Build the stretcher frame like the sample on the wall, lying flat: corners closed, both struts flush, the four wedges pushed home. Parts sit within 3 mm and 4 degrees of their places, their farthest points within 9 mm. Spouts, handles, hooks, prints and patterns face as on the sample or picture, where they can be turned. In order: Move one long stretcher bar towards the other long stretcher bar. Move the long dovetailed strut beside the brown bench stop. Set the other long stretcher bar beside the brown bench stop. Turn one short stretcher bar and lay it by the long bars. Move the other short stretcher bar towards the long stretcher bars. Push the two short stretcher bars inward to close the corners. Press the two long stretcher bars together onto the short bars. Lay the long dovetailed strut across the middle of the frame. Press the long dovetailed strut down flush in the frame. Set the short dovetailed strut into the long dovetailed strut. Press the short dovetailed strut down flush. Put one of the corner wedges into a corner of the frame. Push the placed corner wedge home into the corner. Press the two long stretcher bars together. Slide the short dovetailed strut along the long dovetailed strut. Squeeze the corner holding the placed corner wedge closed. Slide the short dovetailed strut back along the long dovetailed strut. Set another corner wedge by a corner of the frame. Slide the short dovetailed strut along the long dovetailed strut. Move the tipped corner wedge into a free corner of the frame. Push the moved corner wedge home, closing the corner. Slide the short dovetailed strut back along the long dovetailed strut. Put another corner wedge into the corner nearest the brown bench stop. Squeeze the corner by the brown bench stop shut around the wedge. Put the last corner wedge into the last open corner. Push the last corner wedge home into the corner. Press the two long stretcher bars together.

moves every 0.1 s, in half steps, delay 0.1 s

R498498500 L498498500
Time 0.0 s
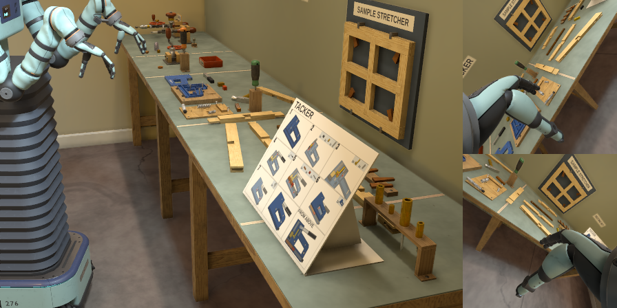C522 R391613693500600500600500501081t513490603i518589604m503590605e320624692 L404611774500600500400500499081t513510603i518411604m503410605e332619788

R499496496500496500500 L506488503e513494506
R498496488500490500500e505502479 L519476509e532486515
R500496476500480500500e508502459 L523462524500508500500e542482530
R501496466500472500500e512502443 L518452545500516498500e546480545
R502496460500468500500e512498431 L493460562500524498500e525490562
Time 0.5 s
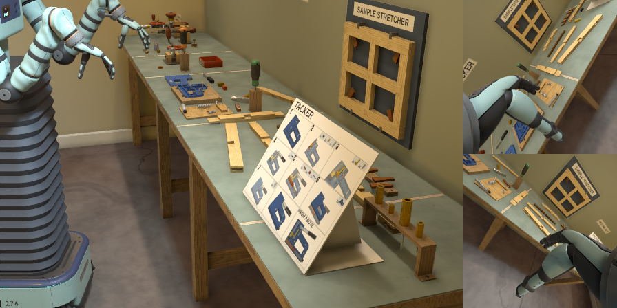C522 R392613689500600500599500512081t513490603i518589604m503590605e321624687 L408606777500600500400500503081t513510603i518411604m503410605e337616791

R500494458500466500500e510496421 L460480569500532500500e494506584
R500492458500464498500e507490412 L437494572500534500500e470510611
R498494457500464500500e506486420 L427500572500534500500e454504635
R498494457500464500500 L425504572500536502500e441492643
R502494458500464500500 L427504570500536502500e428484629
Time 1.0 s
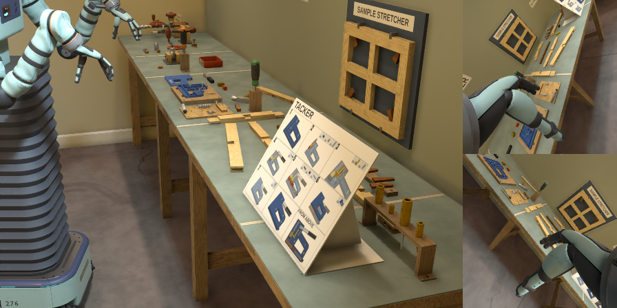C522 R392613677500600500590500544081t513490603i518589604m503590605e324622666 L396602796501600501406501533081t513510603i518411604m503410605e335616817

R504494458500466500500e506480444 L429504570498536502500e425488596
R502494458500466500500e502476434 L429504568500536502500e426492564
R500496456502464500500e501474439 L429504568500536502500e426494550
R501496454500464500500 L427504568500536502500e427490544
R500494458500466500500 L427504568500536502500e427486540
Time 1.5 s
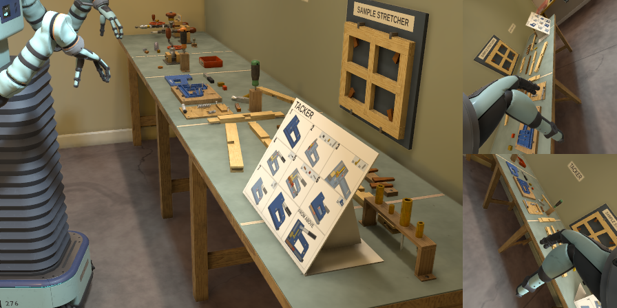C522 R393612665500600500569500572081t513490603i518589604m503590605e325616649 L377604816501600500422501563081t513510603i518411604m503410605e315614841

R500494462500468500500 L429506570500536502500e427482540
R501494468500474498500 L429506572502536502500e421470545
R501496478500482498500e504482474 L429506570502534502500e416458548
R500496488500490500500 L429504568500534502500e416448548
L432502565500534502500e419442543
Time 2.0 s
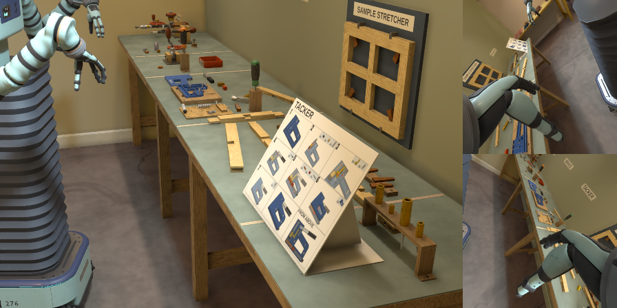C522 R394611657500600500550499587081t513490603i518589604m503590605e327610640 L358605835501600500448500585081t513510603i518411604m503410605e294607852

L444502552500528502500e436446533
L460502539502518502500e454458524
L478500523502510500500e474474514
R498498498
L498498500
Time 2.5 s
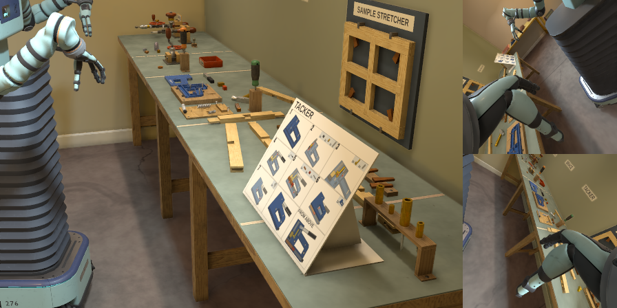C522 R394611657500600501549499587081t513490603i518589604m503590605e327609639 L347606846500600500465500594081t513510603i518411604m503410605e279596860

hold
hold
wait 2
R498496500 L496496499
hold
L498496498
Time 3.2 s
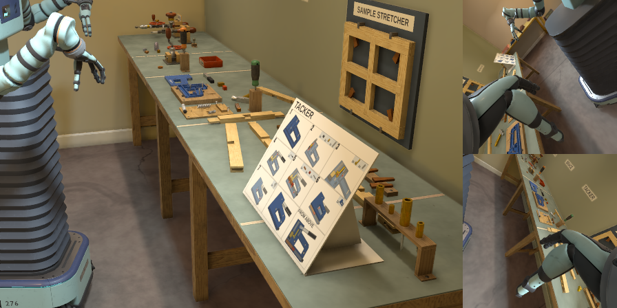C522 R394611656500600501549499587081t513490603i518589604m503590605e326609639 L347606846500600500465500594081t513510603i518411604m503410605e278595860

hold
R498496500
L498496500
B504496498
B511491495
B519485492
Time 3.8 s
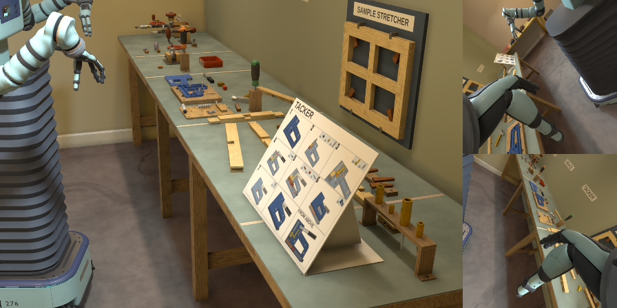C522 R393610656500600500550500587081t513490603i518589604m503590605e327609638 L347606846500600500465500594081t513510603i518411604m503410605e279595860

B525479489
R509506491500500502500 B531473485
B537469483
B542465481
R502498498 B545461479
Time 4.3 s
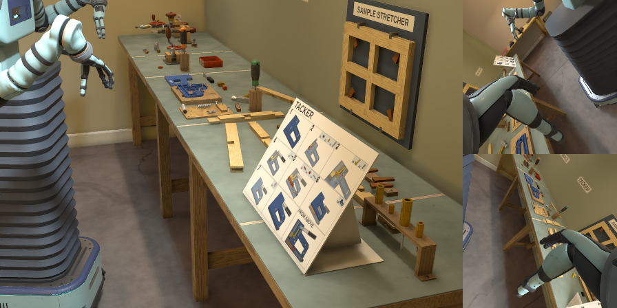C522 R404611638500600500554500584081t513490603i518589604m503590605e337609624 L367606830500600500470500595081t513510603i518411604m503410605e300595848

B548458477
B550457477
B551456476
B552455476
B551456477
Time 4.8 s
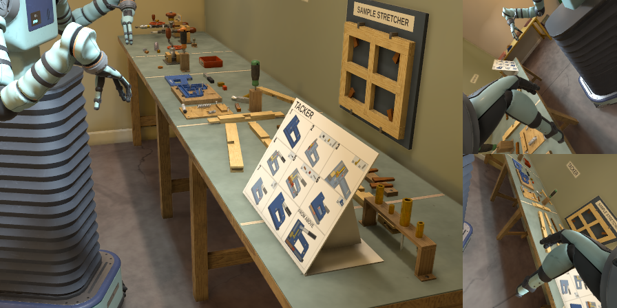C522 R422611606500600500561500579081t513490603i518589604m503590605e353609597 L401606800500600500478500598081t513510603i518411604m503410605e335595823

B548459478
B544462479
B541465481
B537469483
B531474485
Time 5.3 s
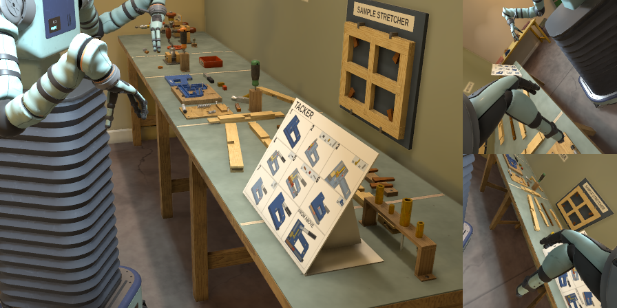C522 R436611572500600500567500574081t513490603i518589604m503590605e366609570 L432606767500600500486500599081t513510603i518411604m503410605e367595797

B524479488
B518485492
B511491495
B505496498
B506497498
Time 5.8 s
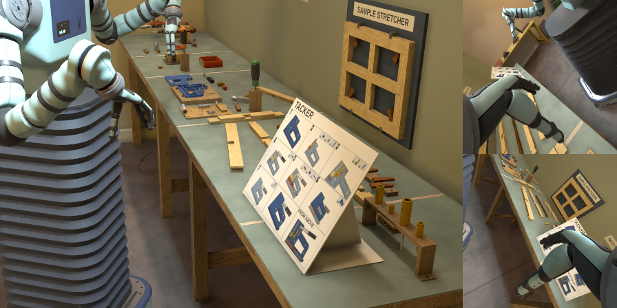C522 R441611556500600500570500571081t513490603i518589604m503590605e371609557 L445605751500600501490499600081t513510603i518411604m503410605e382595783

B515493495
B527487490
B537483487
B545479484
B551476482
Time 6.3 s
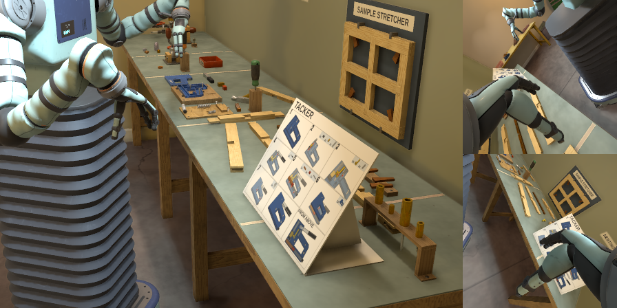C522 R446610548501600499572500569081t513490603i518589604m503590605e379609549 L455606743501600500493500600081t513510603i518411604m503410605e396595775

B555473480
B557472479
B557473480
B555474481
B550476482
